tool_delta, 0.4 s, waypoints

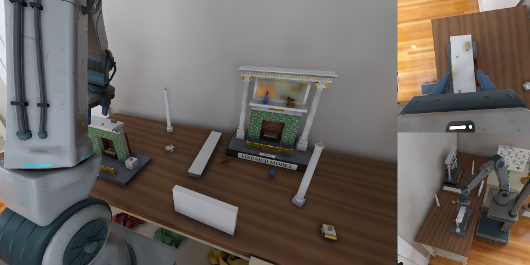R -380 307 627, -37 91 17, 41 0 91, 64. Base. Camera 525, -1 52 85, 100 2 0

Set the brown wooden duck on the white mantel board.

R389555432503498497500 B500500500
